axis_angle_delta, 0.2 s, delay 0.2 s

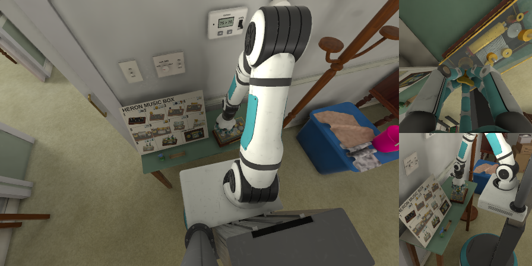R 418 -67 104, 0 0 -100, -99 -14 0, 19, tips 0 -17 147, 16 -5 145, 12 16 147, -8 12 145, -15 -5 145. Camera 5 172 915, 46 -10 -88, -21 -98 0

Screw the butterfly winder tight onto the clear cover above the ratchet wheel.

position: 0.0 0.1 0.1; rotation: 0.00 0.00 1.00 46.4; gripper: 3.5; thumb: 0.0 -0.8 0.0; index: 0.9 -0.2 0.1; middle: 0.3 0.5 0.0; ring: -0.6 0.7 0.1; little: -0.8 -0.2 0.1
